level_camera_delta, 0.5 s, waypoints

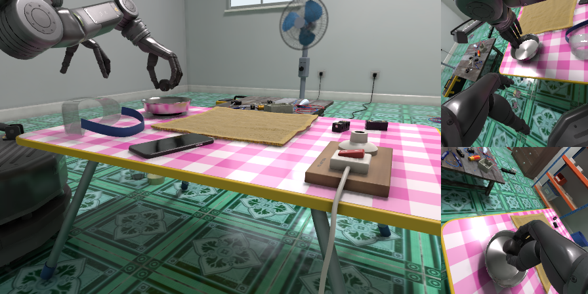R -168 77 930, 1 100 -1, 98 0 18, 27, tips 15 25 124, 21 68 125, 4 67 125, -12 65 122, -28 65 109. L -412 40 950, -12 99 -4, -96 -13 -26, 96, tips 15 12 123, 21 -106 124, 4 -106 125, -13 -107 122, -28 -104 102. Camera 492, 0 28 96, 100 1 0

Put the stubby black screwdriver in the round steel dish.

R500512502501500500485t501524493i500485496m500494498r500496499l500501500 L500500500500500500500
